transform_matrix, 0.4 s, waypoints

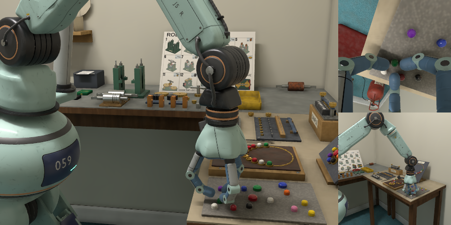R 492 -98 13, 0 0 -100, 99 16 0, 19, tips 0 -18 133, 15 9 133, -15 9 133. Camera 682 -789 367, -38 89 -25, 92 39 -1
matrix: -0.159 0.987 0.001 0.492 0.987 0.159 0.001 -0.098 0.001 0.001 -1.000 0.013; gripper: 0.019; thumb: 0.000 -0.018 0.133; index: 0.015 0.009 0.133; middle: -0.015 0.009 0.133

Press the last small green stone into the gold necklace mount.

matrix: -0.159 0.987 0.001 0.492 0.987 0.159 0.000 -0.097 0.000 0.001 -1.000 0.002; gripper: 0.005; thumb: 0.000 -0.011 0.133; index: 0.009 0.005 0.133; middle: -0.008 0.005 0.133
